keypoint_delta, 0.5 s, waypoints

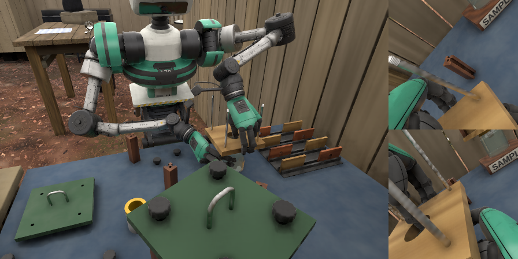R 117 456 616, 95 30 -4, -4 0 -100, 78, tips 15 -2 124, 24 91 125, 7 92 125, -10 40 58, -21 41 52. L 142 394 574, 16 99 6, -31 0 95, 43, tips 15 -15 124, 23 -73 126, 6 -73 125, -11 -43 56, -22 -42 51. Base. Camera 513, 0 51 86, 100 0 0

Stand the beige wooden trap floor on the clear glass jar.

R500500499500501486501501516t502538498i499482500m499483498r500502498l500500500 L462499521542500447452500483t499465490i498517496m500518493r500500500l500500500 B500500500
